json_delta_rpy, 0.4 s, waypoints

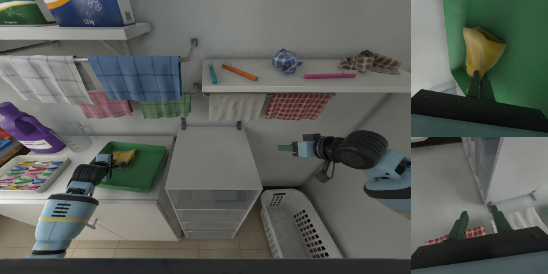R 509 -316 1009, 68 24 -70, -21 97 13, 50. L 566 463 837, 73 25 -63, -67 9 -74, 4. Base. Head 0 43. Camera 151 0 1398, 73 0 -68, 0 -100 0

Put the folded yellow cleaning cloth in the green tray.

{"right": {"position": {"x": 0.1, "y": 0.0, "z": 0.0}}, "left": {"position": {"x": -4.8, "y": 0.7, "z": -4.7}, "rotation": {"roll": 0.0, "pitch": 0.0, "yaw": 0.1}, "grip": 0.00}, "base": {"forward": -0.1, "left": 0.0, "turn_left": 0.0}}
